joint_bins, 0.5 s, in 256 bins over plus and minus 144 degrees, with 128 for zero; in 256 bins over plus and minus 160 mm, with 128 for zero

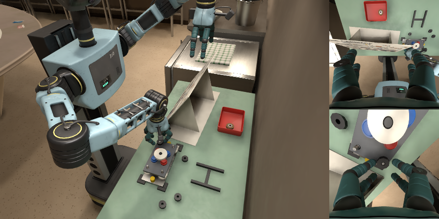R joints 97 43 -105 120 94 -74 -137, 377 -102 61, -6 9 -99, -85 -53 0, 33, tips 18 -24 131, 19 25 131, -19 24 131, -19 -25 131. L joints 126 14 -91 57 -63 115 -41, 491 88 401, 0 0 -100, 0 -100 0, 112, tips 19 66 131, 19 -66 131, -19 -66 131, -19 66 131. Torso joints 654. Base. Camera 640 -609 729, -30 68 -67, 93 37 -5

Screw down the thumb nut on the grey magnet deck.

128 127 128 128 128 128 128 47 128 132 127 128 122 128 128 121 128 128 134 128 128 128 128 128 128 128 128 255 128 128 128 128 128 128 128 128 128 128 128 128 128 128 128 128
